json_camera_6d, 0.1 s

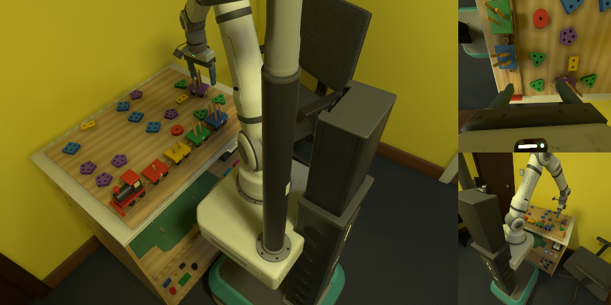R -97 -279 1180, 9 66 74, -80 -40 45, 88. Base. Camera 1620, -9 -66 -74
{"arm": {"position": [-0.097, -0.279, 1.180], "rotation": [-0.598, 0.631, -0.494, -0.797, -0.402, 0.451], "gripper": 0.088}, "base": [0.000, 0.000, 0.000]}

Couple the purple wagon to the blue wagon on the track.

{"arm": {"position": [-0.117, -0.316, 1.221], "rotation": [-0.570, 0.645, -0.510, -0.817, -0.379, 0.433], "gripper": 0.088}, "base": [0.000, 0.000, 0.000]}
